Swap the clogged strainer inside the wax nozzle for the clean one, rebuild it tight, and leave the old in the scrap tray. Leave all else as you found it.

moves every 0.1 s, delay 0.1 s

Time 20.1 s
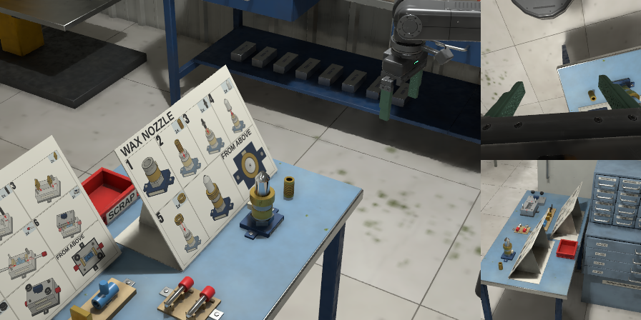C536 R585701584500600500435500424110e667624546

hold
R495501498500502500500
R485503494500505500500
R472506490500509500500
R461508487500512500500
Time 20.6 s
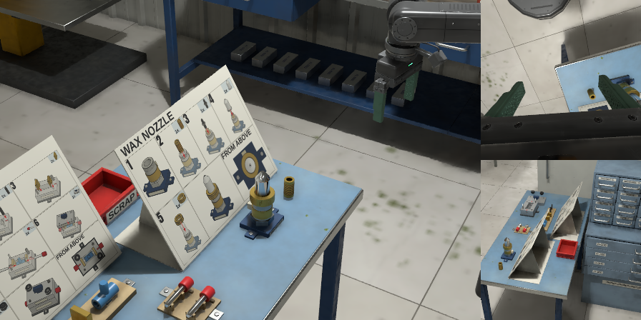C536 R580702582500600500431500428110e664624546

R455510485500514500500
R454511484500515500500
R454511484500515501500
R454510484500515501500
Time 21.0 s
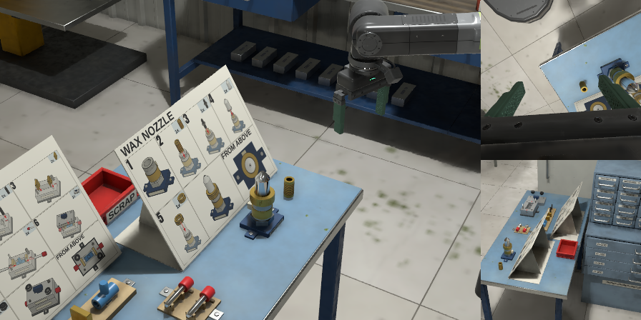C536 R560707576501600500417501444110e648626548

R454510484500515501500
R454511484500515501500
R454512484499515501500
R455512485499515501500
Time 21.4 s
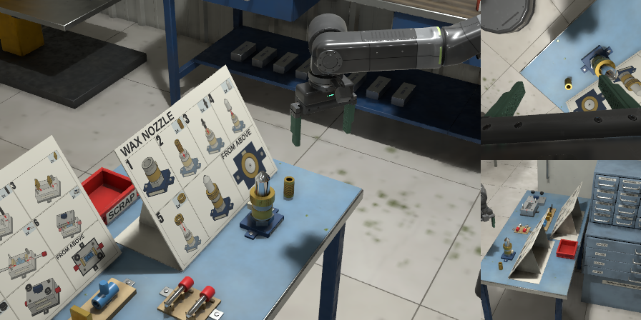C536 R542711570501600501408501462110e629632547

R456513485500515501500
R457514485500515501500
R464514488500513501500
R476513491500509500500
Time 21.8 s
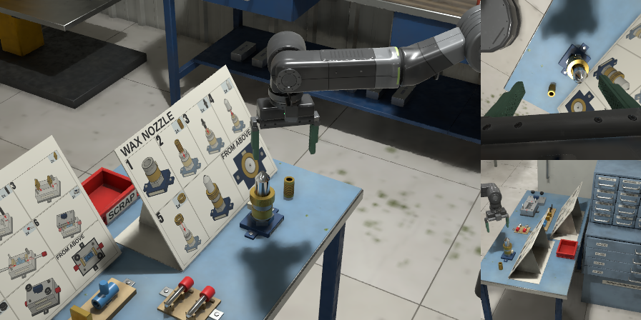C536 R520718562500600500401500487110e611642546

R489508495500505501500
R497503499
hold
hold
